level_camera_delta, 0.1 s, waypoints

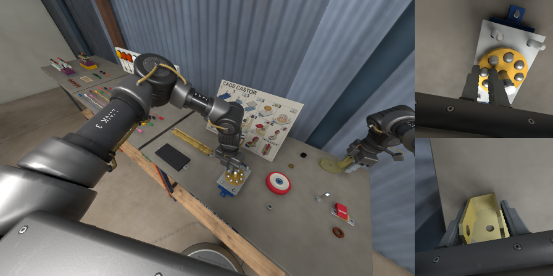R 658 560 363, 0 100 1, -38 1 -93, 53. L 98 548 332, 8 99 -6, 79 -10 -61, 15. Base. Camera 596, 0 72 70, 100 0 0

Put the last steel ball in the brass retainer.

R500500500499500500481 L500499500500500501503 B500500501
